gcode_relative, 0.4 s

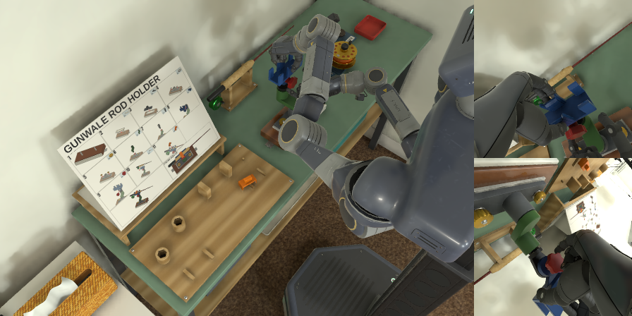R 519 -218 171, 100 -4 -4, 2 94 -35, 45, tips 15 8 124, 13 93 125, 6 44 74, -10 40 66, -21 39 59. L 560 -197 228, -1 0 -100, -100 2 1, 38, tips 16 -21 124, 24 -74 126, 6 -73 125, -10 -43 56, -22 -42 51. Base. Camera 22 683 1252, 35 -42 -83, -77 -64 0

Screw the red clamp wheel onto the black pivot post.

T1 G91 G1 X0.6 Y3.4 Z9.3 A0.0 B0.0 C0.0 S40.3
T1 M100 (index) 1.6 -5.3 0.9
T2 G91 G1 X0.0 Y0.0 Z0.0 A0.0 B0.0 C0.0 S23.0
